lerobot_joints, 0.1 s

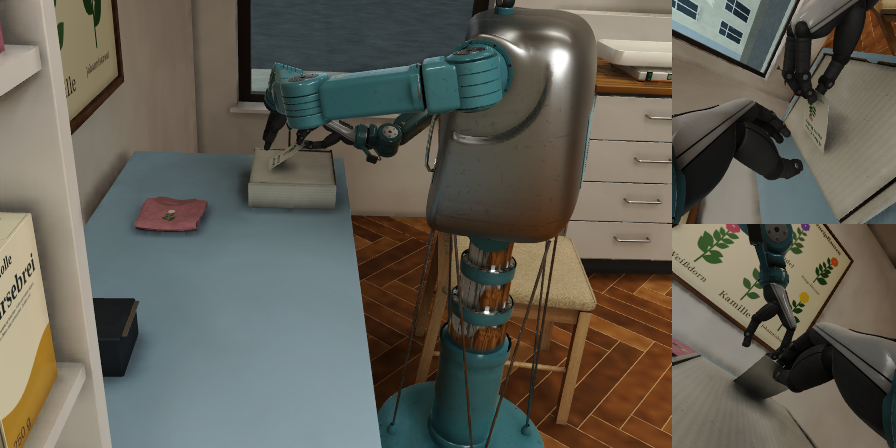R joints 45 44 -85 104 -69 -50 124, 526 -104 129, 77 36 -53, 51 15 85, 0, tips 15 43 122, 21 54 124, 4 56 124. L joints 81 12 -89 73 63 -43 -6, 590 -39 144, 31 8 -95, -37 93 -5, 39, tips 15 -20 124, 21 -74 125, 4 -74 125. Torso joints 355. Base. Camera -155 1398 710, 32 -84 -44, -92 -38 5
{"right_j1.pos": 44.6, "right_j2.pos": 43.9, "right_j3.pos": -84.8, "right_j4.pos": 104.0, "right_j5.pos": -68.5, "right_j6.pos": -49.8, "right_j7.pos": 124.3, "right_grip.pos": 0, "right_thumb_x.pos": 15.3, "right_thumb_y.pos": 43.1, "right_thumb_z.pos": 122.1, "right_index_x.pos": 20.5, "right_index_y.pos": 53.7, "right_index_z.pos": 124.3, "right_middle_x.pos": 4.0, "right_middle_y.pos": 56.3, "right_middle_z.pos": 123.9, "left_j1.pos": 81.2, "left_j2.pos": 12.2, "left_j3.pos": -88.6, "left_j4.pos": 72.6, "left_j5.pos": 62.9, "left_j6.pos": -43.1, "left_j7.pos": -6.1, "left_grip.pos": 41, "left_thumb_x.pos": 14.9, "left_thumb_y.pos": -19.7, "left_thumb_z.pos": 124.2, "left_index_x.pos": 21.4, "left_index_y.pos": -74.0, "left_index_z.pos": 125.3, "left_middle_x.pos": 4.3, "left_middle_y.pos": -74.3, "left_middle_z.pos": 125.1, "t1.pos": 354.7, "forward.pos": 0.0, "left.pos": 0.0, "turn_left.pos": 0.0}

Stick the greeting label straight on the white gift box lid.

{"right_j1.pos": 43.6, "right_j2.pos": 44.2, "right_j3.pos": -85.1, "right_j4.pos": 103.6, "right_j5.pos": -69.7, "right_j6.pos": -50.0, "right_j7.pos": 125.2, "right_grip.pos": 0, "right_thumb_x.pos": 16.4, "right_thumb_y.pos": 48.4, "right_thumb_z.pos": 120.2, "right_index_x.pos": 20.2, "right_index_y.pos": 47.1, "right_index_z.pos": 121.5, "right_middle_x.pos": 4.2, "right_middle_y.pos": 54.7, "right_middle_z.pos": 123.2, "left_j1.pos": 80.4, "left_j2.pos": 9.8, "left_j3.pos": -88.7, "left_j4.pos": 69.7, "left_j5.pos": 62.4, "left_j6.pos": -42.3, "left_j7.pos": -6.4, "left_grip.pos": 41, "left_thumb_x.pos": 14.8, "left_thumb_y.pos": -19.9, "left_thumb_z.pos": 124.2, "left_index_x.pos": 21.4, "left_index_y.pos": -73.9, "left_index_z.pos": 125.3, "left_middle_x.pos": 4.3, "left_middle_y.pos": -74.2, "left_middle_z.pos": 125.1, "t1.pos": 354.7, "forward.pos": 0.0, "left.pos": 0.3, "turn_left.pos": 0.0}
